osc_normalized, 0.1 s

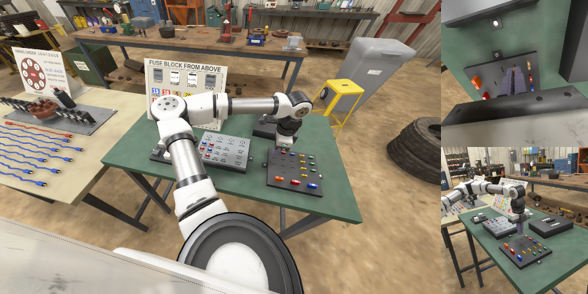R 661 -118 63, 1 0 -100, 100 -1 1, 4. Base. Camera 245 17 542, 62 15 -77, 23 -97 0

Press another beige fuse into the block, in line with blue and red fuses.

[-0.006, 0.114, 0.051, 0.000, 0.000, 0.000, 1.00, 0.000, 0.000, 0.000]
